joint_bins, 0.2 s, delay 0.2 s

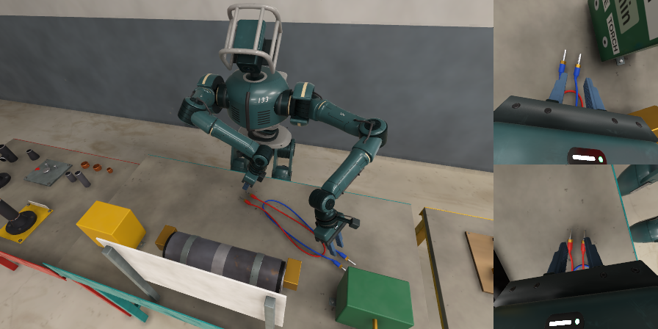R joints 111 -12 -115 84 -62 87 2, 359 53 103, -5 -37 -93, -99 12 1, 32. L joints 105 56 -118 88 -107 77 -81, 537 429 89, 19 38 -90, 89 -45 0, 32. Torso joints 391. Base. Camera 989 319 918, -65 -27 -71, -31 95 -7

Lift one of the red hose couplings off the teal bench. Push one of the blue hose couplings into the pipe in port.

114 123 130 113 125 137 145 74 128 128 128 128 128 128 128 75 129 128 128 128
